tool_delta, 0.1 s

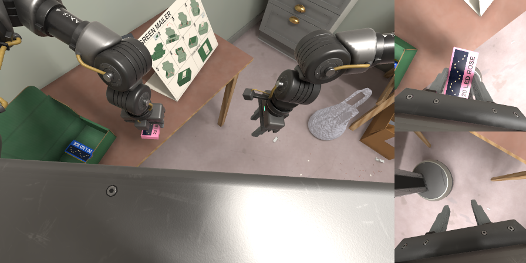R 193 557 272, -17 98 1, 6 0 100, 50. L -149 558 279, 1 99 15, 100 0 -6, 54. Base. Camera 742, 0 91 41, 100 0 0

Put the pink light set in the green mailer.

R498503501500500500500 L503501501500500500498 B475500523
